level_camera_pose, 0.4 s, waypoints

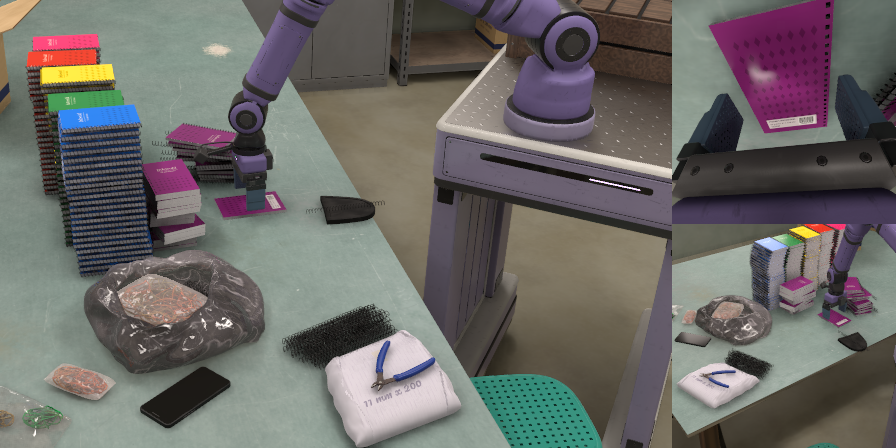R -143 1040 1947, 1 100 0, -32 0 95, 94. Camera 1074, 2 49 87, 100 -4 0
R464760737501600500468500595094

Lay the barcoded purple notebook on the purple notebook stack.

R464766737
